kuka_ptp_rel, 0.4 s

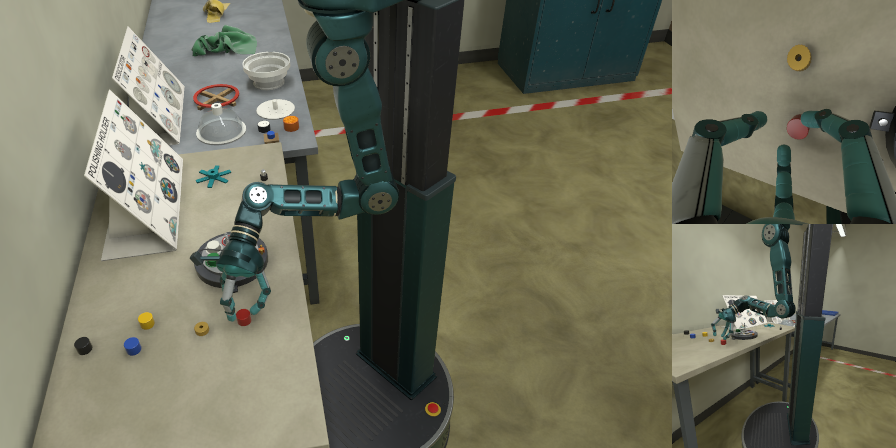R joints 34 -18 119 56 -71 114, 373 -34 56, 33 18 -93, -82 -44 -38, 47, tips 0 -32 152, 28 16 153, -27 16 152. Torso joints 779. Base. Camera 761 757 1018, -50 -57 -65, -73 68 -4

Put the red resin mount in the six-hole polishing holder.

PTP_REL {A1 -0.02, A2 -0.07, A3 -2.08, A4 0.61, A5 1.21, A6 -1.87}
GRIP(50.2)
SET_thumb({thumb_x 0.0, thumb_y -1.8, thumb_z -0.1})
SET_index({index_x 1.0, index_y 1.3, index_z 0.5})
SET_middle({middle_x -1.9, middle_y 0.5, middle_z -0.1})
